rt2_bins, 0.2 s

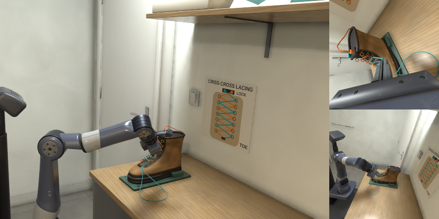R 515 -107 177, 62 39 -68, -10 -82 -57, 2. Base. Camera -205 -1167 642, 56 80 -21, 83 -56 6

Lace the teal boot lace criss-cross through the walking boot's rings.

0 121 134 138 136 149 83 255 128 128 128
